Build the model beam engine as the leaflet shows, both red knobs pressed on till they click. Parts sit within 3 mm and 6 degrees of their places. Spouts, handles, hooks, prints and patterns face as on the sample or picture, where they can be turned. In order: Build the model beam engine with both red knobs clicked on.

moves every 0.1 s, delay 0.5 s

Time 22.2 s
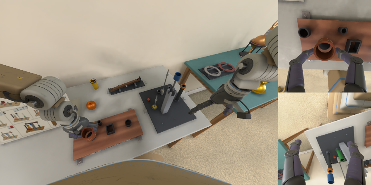C552 R574598301500600500400500499126t500426646i500574647e620510279 L436632289500600500591500542053t500536646i500465647e392532293 E500552

hold
L501499499
L502499500
hold
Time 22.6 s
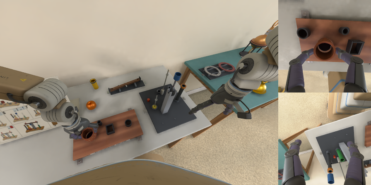C552 R574598301500600500400500499126t500426646i500574647e620510279 L436633289500600500591500542053t500536646i500465647e391534293 E500552

L500498499
hold
hold
hold
hold
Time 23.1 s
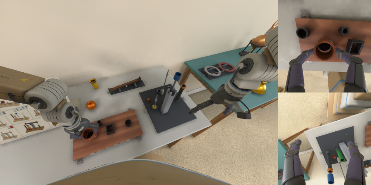C552 R574598301500600500400500499126t500426646i500574647e620510279 L436633289500600500591500542053t500536646i500465647e392534293 E500552

hold
L500499499
L500499499501499501500
L499500498502500501500
L499500498502500501500
L499500498501500501500
L499501499
L499502499
